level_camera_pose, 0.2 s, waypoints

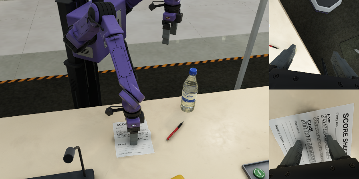R -13 808 721, 0 100 0, -15 0 99, 65. L 157 548 1084, 0 100 0, 42 0 91, 94. Camera 821, 0 62 78, 100 0 0
R497702430500600500485500599065 L539637521500600500542500591094

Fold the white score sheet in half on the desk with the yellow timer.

R497702430500600500486500599061
